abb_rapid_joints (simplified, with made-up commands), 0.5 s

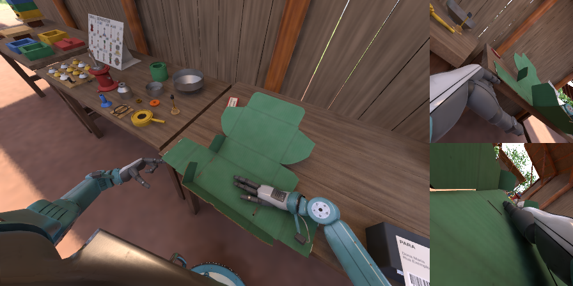R joints 19 23 -35 93 73 -49 -63, 420 -32 731, 13 35 -93, 22 90 38, 30, tips 55 104 75, 26 144 97, 4 153 102. L joints 11 35 1 41 137 -88 -36, 379 349 768, -2 -100 0, -100 2 0, 70, tips 15 12 123, 15 -104 124, 6 -44 75. Torso joints 281. Base. Head 20 50. Camera 149 26 1332, 61 22 -76, 34 -94 0
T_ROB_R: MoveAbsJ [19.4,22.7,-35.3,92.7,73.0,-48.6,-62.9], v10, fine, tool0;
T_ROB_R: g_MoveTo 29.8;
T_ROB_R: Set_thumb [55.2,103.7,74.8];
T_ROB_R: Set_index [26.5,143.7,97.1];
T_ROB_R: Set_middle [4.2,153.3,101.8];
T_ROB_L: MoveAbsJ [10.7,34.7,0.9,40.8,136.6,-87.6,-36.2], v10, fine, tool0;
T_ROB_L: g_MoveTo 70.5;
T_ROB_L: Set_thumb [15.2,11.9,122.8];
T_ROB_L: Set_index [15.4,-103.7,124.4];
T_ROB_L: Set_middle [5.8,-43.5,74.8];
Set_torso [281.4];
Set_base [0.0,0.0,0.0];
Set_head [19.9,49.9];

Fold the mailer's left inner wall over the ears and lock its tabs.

T_ROB_R: MoveAbsJ [20.5,22.4,-36.8,91.4,68.2,-50.0,-59.2], v30, fine, tool0;
T_ROB_R: g_MoveTo 14.7;
T_ROB_R: Set_thumb [56.4,103.3,75.2];
T_ROB_R: Set_index [24.5,132.7,107.9];
T_ROB_R: Set_middle [5.3,134.3,118.6];
T_ROB_L: MoveAbsJ [1.2,37.4,4.4,61.4,140.7,-79.0,-31.9], v200, fine, tool0;
T_ROB_L: g_MoveTo 71.4;
T_ROB_L: Set_index [15.3,-107.0,123.1];
T_ROB_L: Set_middle [5.8,-43.7,74.9];
Set_base [0.0,0.1,0.0];
